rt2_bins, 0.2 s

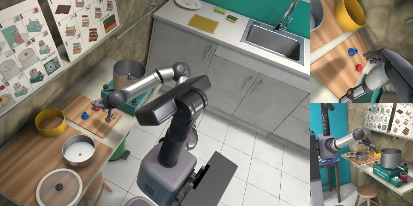R 465 -109 123, -2 -20 -98, 98 19 -6, 81, tips 13 -20 98, 17 97 100, 3 98 101, -11 97 98. Base. Camera -54 388 1020, 31 -60 -74, -79 -60 16

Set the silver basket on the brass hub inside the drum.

0 120 164 124 121 127 128 0 128 130 129 128 129 128 128 126 130 128 126 130 128 128 128
